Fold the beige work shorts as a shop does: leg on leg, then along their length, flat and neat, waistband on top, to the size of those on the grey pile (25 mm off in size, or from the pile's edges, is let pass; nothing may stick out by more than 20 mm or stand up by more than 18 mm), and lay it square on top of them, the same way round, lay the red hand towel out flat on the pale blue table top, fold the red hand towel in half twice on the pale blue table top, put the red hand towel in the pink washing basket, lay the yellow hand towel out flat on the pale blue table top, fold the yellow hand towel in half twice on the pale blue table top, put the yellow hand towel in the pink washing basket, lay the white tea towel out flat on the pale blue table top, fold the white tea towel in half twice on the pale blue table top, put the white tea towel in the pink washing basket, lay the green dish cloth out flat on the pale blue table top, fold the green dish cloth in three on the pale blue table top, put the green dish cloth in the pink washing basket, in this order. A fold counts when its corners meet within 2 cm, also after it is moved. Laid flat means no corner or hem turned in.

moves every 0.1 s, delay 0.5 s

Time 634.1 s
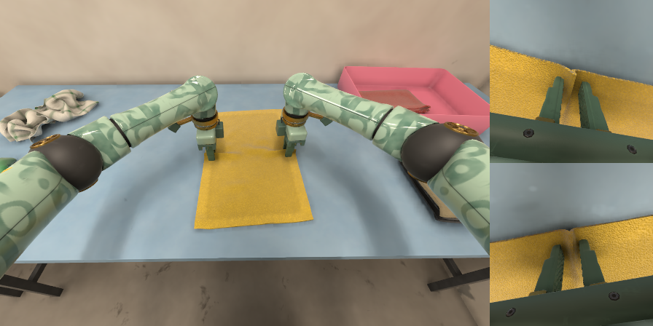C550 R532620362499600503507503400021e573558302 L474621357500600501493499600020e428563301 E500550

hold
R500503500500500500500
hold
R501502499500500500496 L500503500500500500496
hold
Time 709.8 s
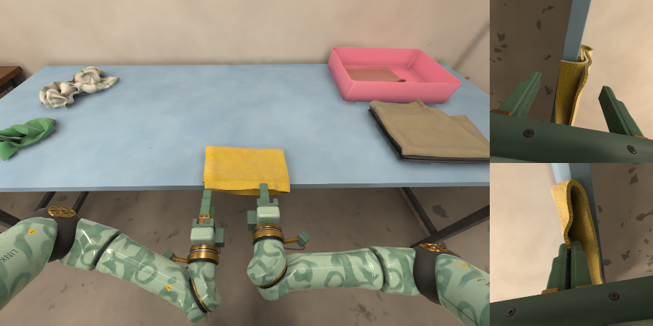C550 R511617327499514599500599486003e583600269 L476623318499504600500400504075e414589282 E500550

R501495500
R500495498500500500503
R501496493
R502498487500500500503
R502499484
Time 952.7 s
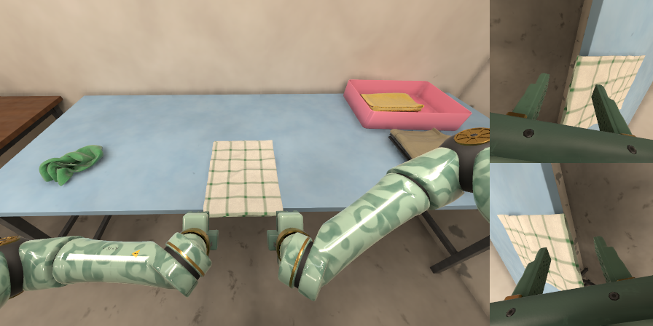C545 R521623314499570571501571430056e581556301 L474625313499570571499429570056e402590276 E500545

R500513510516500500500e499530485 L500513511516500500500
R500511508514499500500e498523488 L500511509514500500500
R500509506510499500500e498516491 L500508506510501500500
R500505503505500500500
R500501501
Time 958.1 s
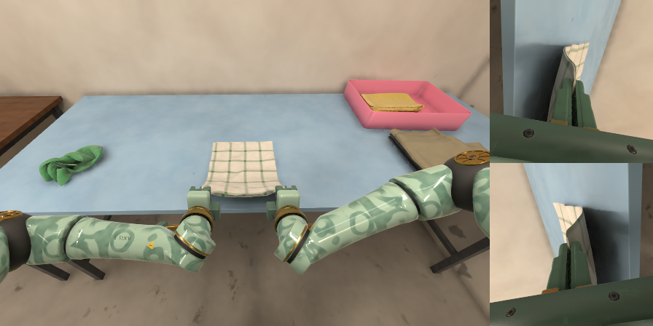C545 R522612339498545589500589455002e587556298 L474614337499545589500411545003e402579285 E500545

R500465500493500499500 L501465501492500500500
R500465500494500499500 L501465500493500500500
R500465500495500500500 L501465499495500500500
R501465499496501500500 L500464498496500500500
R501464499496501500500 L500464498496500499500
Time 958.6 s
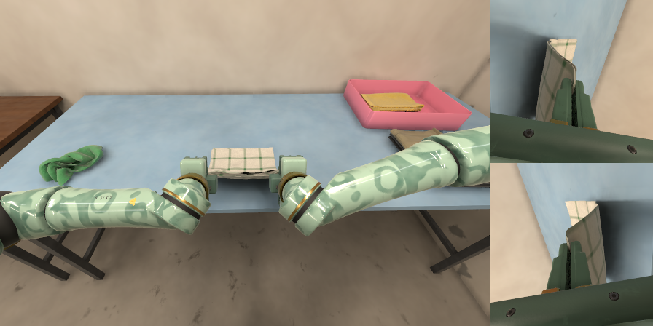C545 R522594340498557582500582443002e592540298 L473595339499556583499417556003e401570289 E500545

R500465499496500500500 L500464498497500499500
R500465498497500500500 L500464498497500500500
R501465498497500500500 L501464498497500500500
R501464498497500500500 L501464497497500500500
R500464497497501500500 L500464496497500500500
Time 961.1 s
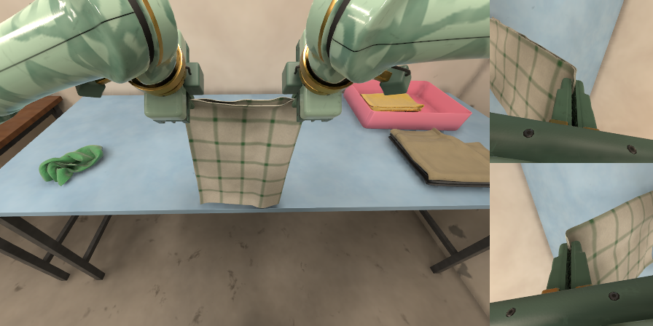C545 R523547337499570571500571430002e595509290 L473549336500571571499429571003e405533297 E500545

hold
hold
hold
hold
hold
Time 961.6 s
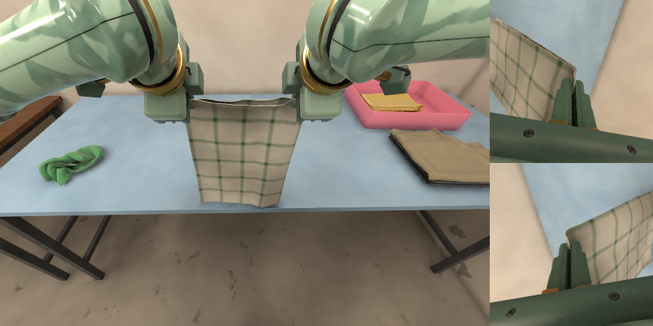C545 R523547337499570571500571430002e595509290 L473549336500571571499429571003e405533297 E500545

hold
hold
hold
hold
hold
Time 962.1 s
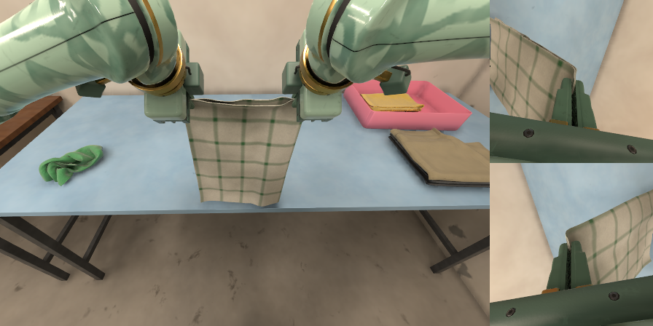C545 R523547337499570571500571430002e595509290 L473549336500571571499429571003e405533297 E500545

hold
hold
hold
hold
hold
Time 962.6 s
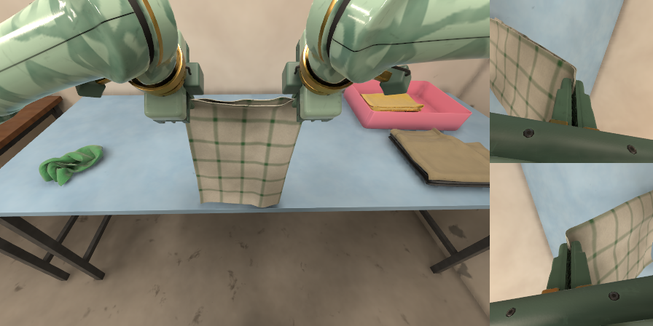C545 R523547337499570571500571430002e595509290 L473549336500571571499429571003e405533297 E500545

hold
hold
hold
R500500491 L500500491
R500501482 L501501482500500501500
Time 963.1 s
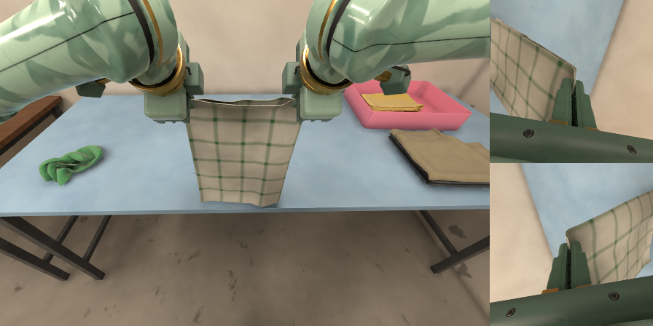C545 R523547337499570571500571430002e595509290 L473549336500571571499429571003e405533297 E500545

R500504476 L501504476
R500509476499500499500 L501509476e499492498
R499518484 L500518484e499505500
R499524494 L500524494e501516502
R500520505 L499520505
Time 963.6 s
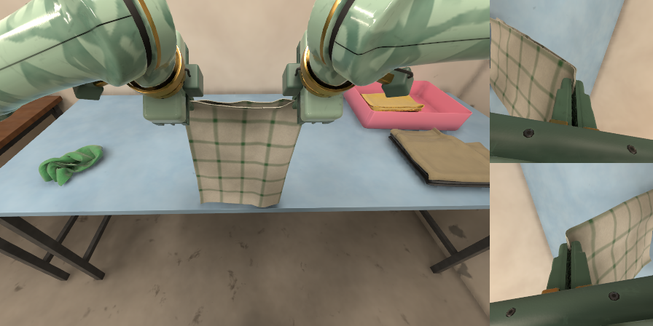C545 R523548335499570571500571430002e595509289 L473549334500571571499429570003e404533297 E500545

R500510513 L500511513
R500505523501500500500 L499504523501500500500
R500503531502500501500 L499502531502500500500
R500503533502500500500 L499503533502500500500
R500503531503499500500 L499504532503500500500
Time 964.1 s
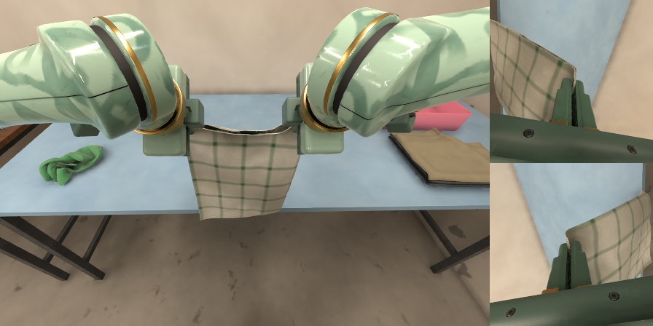C545 R523557328500571571501571429002e594509290 L474558327499571571500429571003e403534297 E500545

R500505529 L499505529503500500500
R500506527503500500500 L499506527503500500500
R500509526504500500500 L499509526504500500500
R500512524504500500500 L499512524504500500500
R500515522504500500500 L500515523504500500500
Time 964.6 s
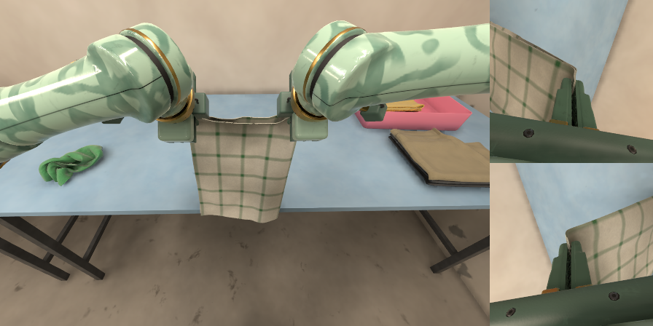C545 R522559343499569572501572431002e594517293 L473561342499569572500428569003e405546298 E500545

R499518521504500500500 L500518522505500500500
R499521521505500500500 L499522521505500500500
R500522520505500500500 L499523520505500500500
R500522519505500501500 L499522520504500500500
R500521520504499501500 L500520520504500500500
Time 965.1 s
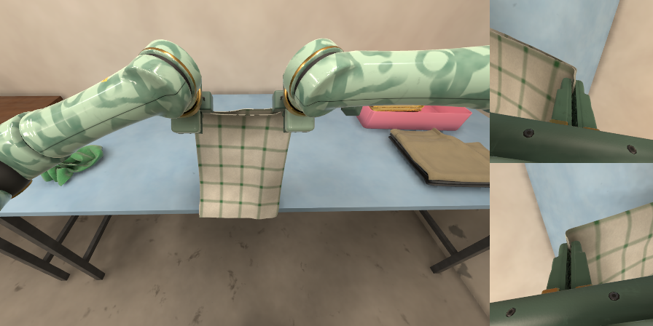C545 R522565357500565576501576435002e592525297 L473566356499565576500424565003e407555297 E500545

R500520520504499500500e495514503 L500520520505500500500
R500520520504500500500e492513504 L499520521505500500500
R500520520505500500500e491514504 L499519521505501500500
R500520520505500500500 L499519520504501500500
R500519520504500500500 L499519520504500500500
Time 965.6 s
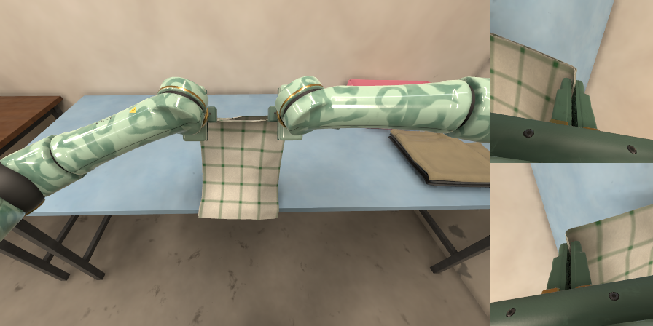C545 R522577368499559581500581441002e590535299 L473578368498559581499419559003e408563296 E500545

R500520520504500500500 L499520520505500500500
R500520520505500500500 L499520520505500500500
R500520520505500500500 L499520520504500500500
R500520519504500500500 L499520520504500500500
R501519519504500500500 L499519519505500500500
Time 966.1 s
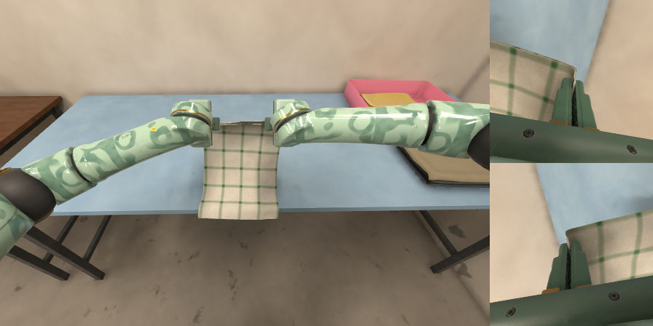C545 R522588380499553585501585447002e585543301 L473589379499553585500415553003e411567295 E500545

R501515515504500500500 L499515515504500500500
R500511511503500500500 L499511511503500500500
R500505505 L499505506
R501501501
hold
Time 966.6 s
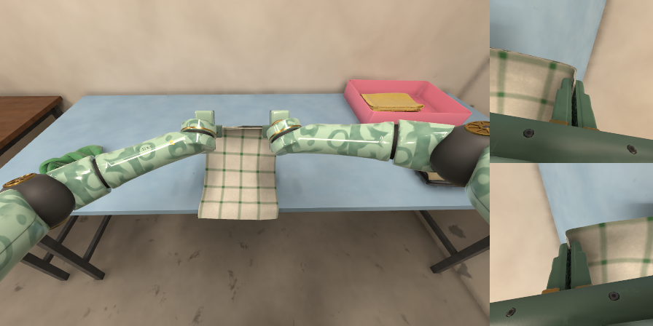C545 R522599390499547588501588453002e579551302 L473600390499546589500411546003e416571296 E500545

hold
hold
hold
hold
hold
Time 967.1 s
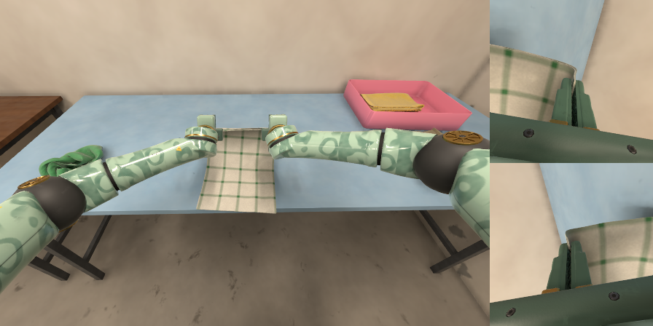C545 R522602393499545590501590455002e576554302 L473604393499544590500410544003e418572296 E500545

R499499503501500500500 L499499502501499500500
R498499507502500500500 L498499505
R497499511502501500500 L497499508502500500500
R496499514502501500500 L496499510503500500500
R495499515503500500500 L495499511
R495500515503500500500 L496499511502500499500
R495500516503500500500 L496499511503500500500
R494499515503500500500 L495499510503500500500
R495499512503500500500 L495499508503500500500
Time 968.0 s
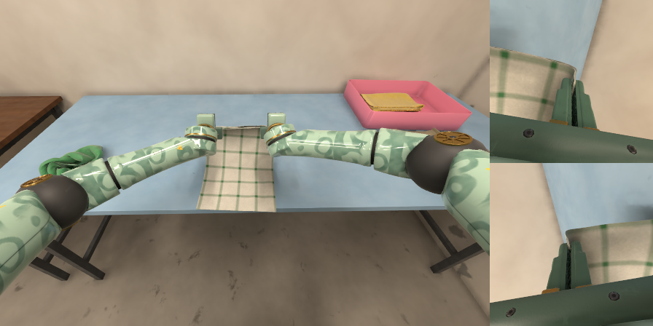C545 R520602398499542591500591458002e572555303 L472603396499542591500409542003e420571296 E500545

R497500508 L497499505
L498500502
R499499500 L500499500501500500500
hold
R500499500
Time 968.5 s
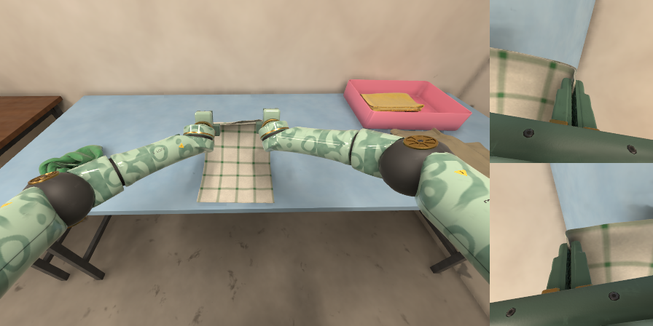C545 R518602406499538592500592462002e564557303 L470603402499539592500408539003e422571297 E500545

hold
hold
R500499499501500500500
hold
R500502499 L499502500
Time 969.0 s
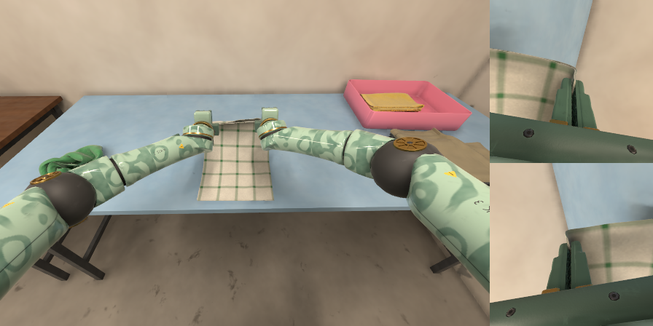C545 R517602407499537593500593463002e561558304 L469604403499537593500407537003e423571297 E500545

R498508498e495502500 L498507499
R497514495 L497513498
R496517492 L496518497
R496518488 L497518494
R497514484 L497515490
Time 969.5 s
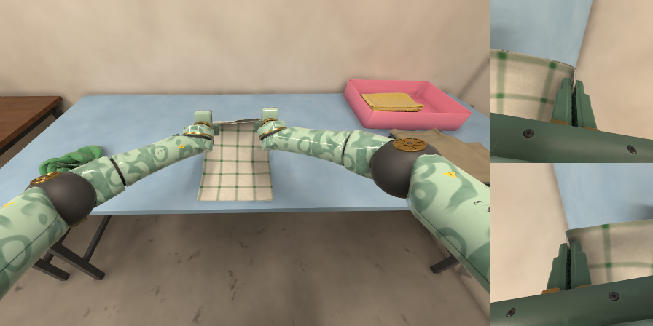C545 R517602407499537593500593463002e561558303 L469604403499537593500407537003e423571297 E500545

R498510479499500499500 L498510485499500500500e490505495
R499508475 L499508479e486505493
R499508473499500500500 L499507476
R499507473 L499507475
R500506474 L500507475499500500500
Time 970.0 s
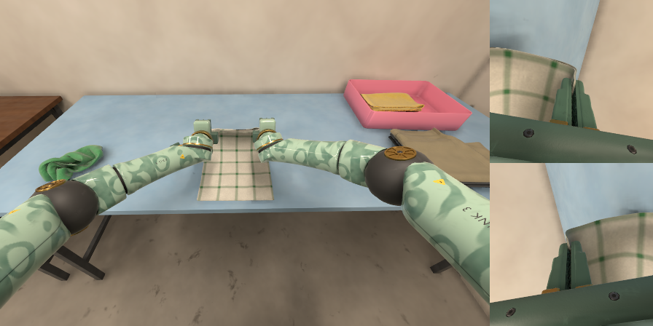C545 R515611402499537593500593463002e561563302 L467612400499537593500407537003e422575295 E500545

R500507474499500500500e514504497 L500508475
R500507475e512503497 L500507476499500500500
R500507475499500500500 L501507476499500500500
R500507475499500500500 L501507475
R500507475499500500500 L501507474499500500500
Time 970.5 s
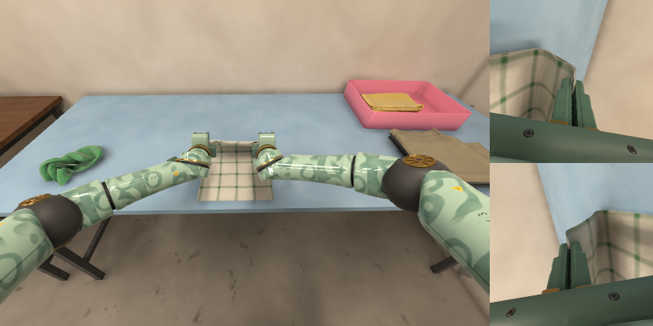C545 R515615389499538592501592462002e570566300 L467617388499539592499408539003e414580290 E500545

R500507475499500500500 L500508474e491506491
R500508475498500500500 L500509475498500500500
R500509476e506507495 L500509476
R501509476499501500500e505507495 L501510475498500501500
R500510475499501500500 L501510476
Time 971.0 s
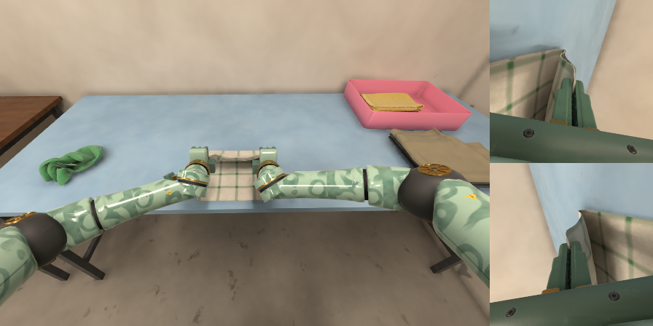C545 R515619376499541591501591459002e576569298 L467621375499541591499409541003e408585284 E500545

R500510476498500500500 L501510476499500500500
R500510479 L501509478499500500500
R500507483499500500500 L500508483499500500500
R500505488 L500505489
L500502495
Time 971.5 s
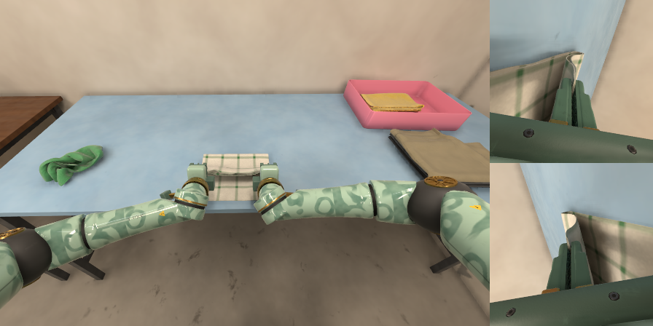C545 R515624364500543590500590457002e579572296 L467625363499543590500410543003e405587280 E500545

hold
hold
hold
hold
R500500497 L500500498499500500500
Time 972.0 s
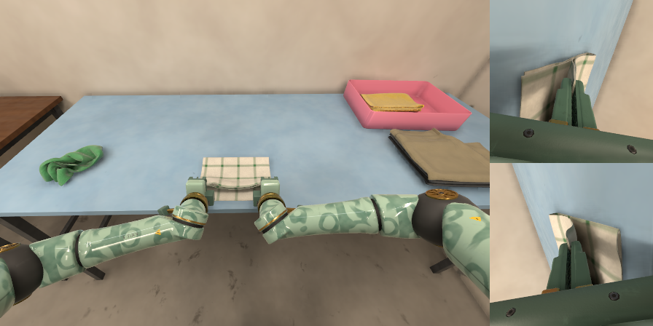C545 R515628355500545590501590455002e581577293 L467629354499545589499411545003e403591275 E500545

R500502494499500500500 L500502495
R500503490 L500504493499500500500
R500504489498500500500e502501499 L500505491499500500500
R500505488e502501499 L500505490
R500505488499500501500 L501506490499500500500
R501504490 L501505492
R501503493 L500504495
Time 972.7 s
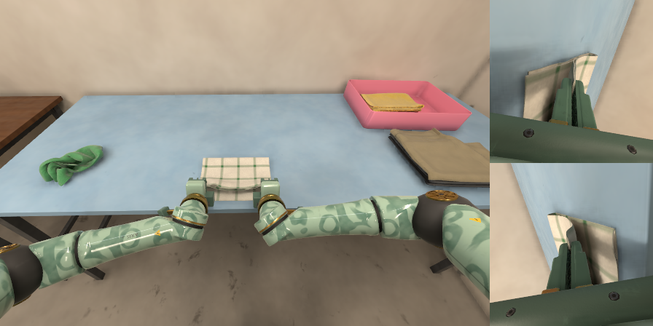C545 R515629353500545589501589455002e582578292 L467630353499546589499411546003e402592274 E500545

L500502497
hold
hold
L500500500
hold
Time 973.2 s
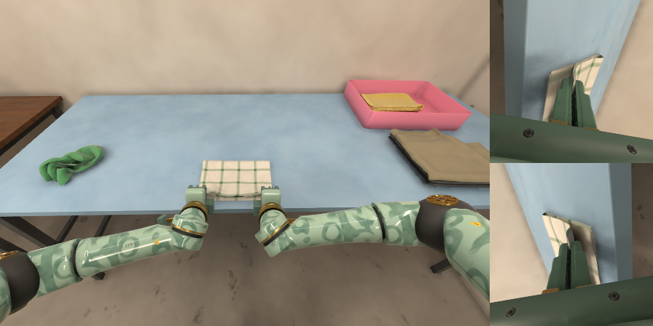C545 R515631348499547588500588453002e582579291 L467633349499547588499412547003e402593272 E500545

R499498501500500499523 L500498501499500501523
R499493504 L500493503
R500492505 L500496502
hold
L499500501500500500500
R500499499
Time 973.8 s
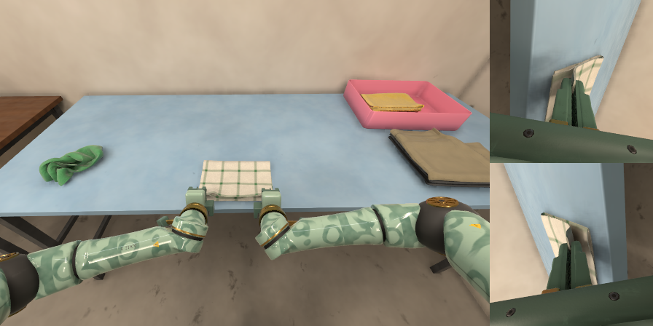C545 R515632347499547588500588453002e583580291 L467633348499547588499412547004e402593272 E500545

hold
hold
R500500498 L500500498
R500500496 L500500496
R501499493 L500500493
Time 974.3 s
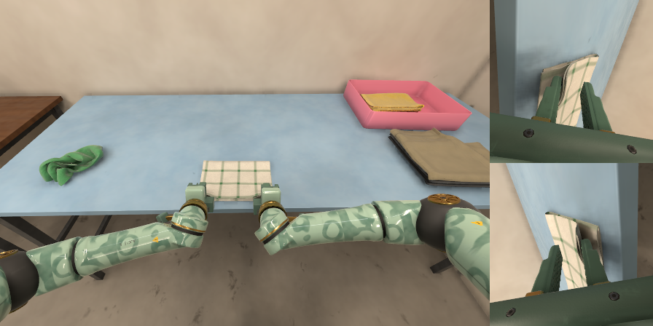C545 R515629349499547588501588453025e583579292 L467631350499547588500412547025e402593273 E500545

R501499490 L499500490
R500500490 L499500489e496500497
R500500491 L500500488
R500499491499499500500 L500500489499500500500
R500498491 L500499489498500500500
R500498491499500500500 L500499489498500500500
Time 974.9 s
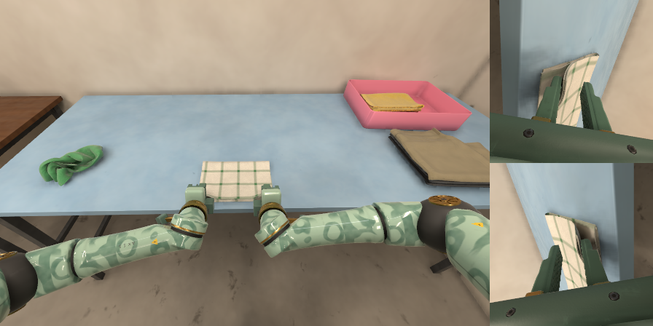C545 R515629347500547588501588453025e583579291 L467631348499547588500412547025e402593272 E500545

R500499492498501500500 L501498489498500500500
R500498493e501498501 L500498491
R500498495499500500500e501497501 L500498494499500500500
hold
L500499499
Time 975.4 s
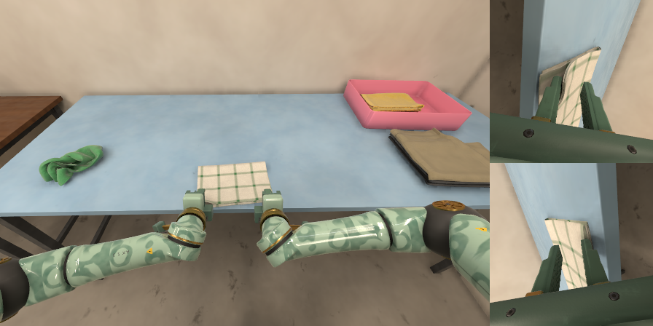C545 R515629342499548588501588452025e585581289 L467631342499549587500413549026e400594269 E500545

hold
hold
hold
R500499499498500500500 L500500501497500500500
R500498499495500500503 L500500501494500500504
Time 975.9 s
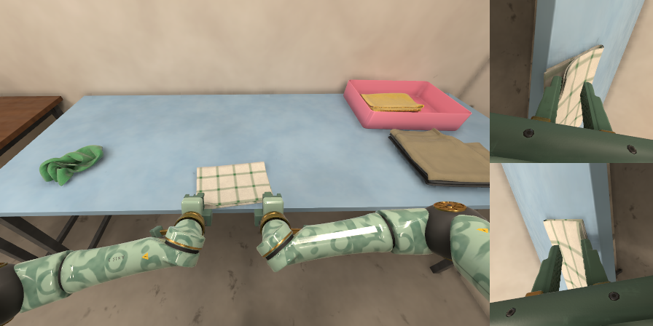C545 R516629339499550587501587450025e585581289 L467630338499550586500414550026e399594268 E500545

R500497499491500500500 L500499502490500500500
R500496499489500500500 L500499502487500499503
R500495500488500500500 L500500502486500499500
R500496500488500500504 L500500502486500500503
R500496499488500500500 L501501502486500500500e504491513
R501495499488500500500 L501501503486500499503
R501496499488500500500e500486507 L500502503486500499500
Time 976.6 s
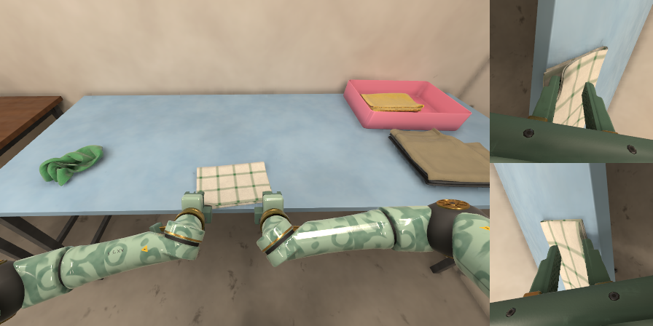C545 R515628339499558582501582442028e586578290 L467630339499559580500420559033e399593271 E500545

R500495500488501500504 L500502503486500500503
R500495500488500500500 L500501503486500500500
R500495500488500500500 L500501502485500499503
R501495500488500500500 L500501501486500499500
R500496500487500500500 L501501499486500500500
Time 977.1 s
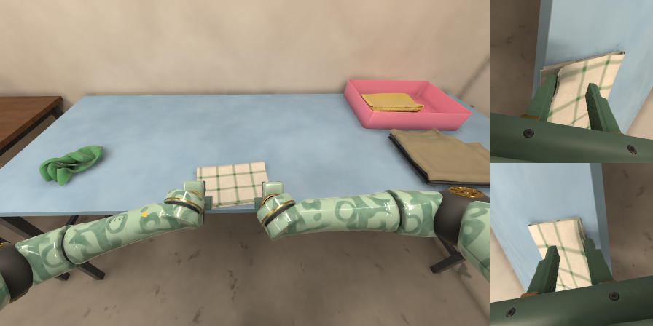C545 R515626339499574567501567426032e587572293 L467631341500578563499437578039e401589277 E500545

R500496501487500499500 L501501497486500500500
R501496501486500499503 L500501497487500499505
R500496501486500500500 L500502496487500499500
R500497501486500500500 L500502495488499500504
R500498503486500500500 L501502492490500500500
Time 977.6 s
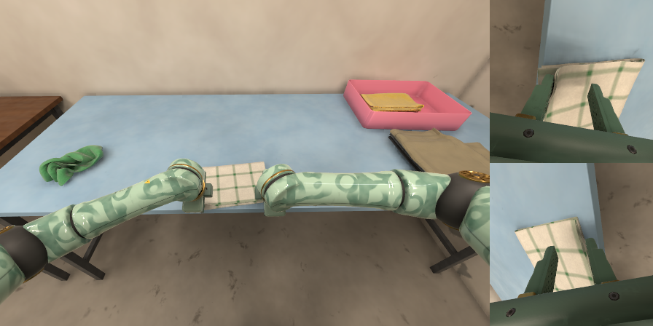C545 R516623339499587549501549413036e586567296 L467632342500591541500459591045e406585283 E500545

R499498506486500500500 L500501489493500500500
R499498506489501499500 L499500488495500500500
R499498504492500499500 L500500490496500500500
R500499502496500500500 L500500494
hold
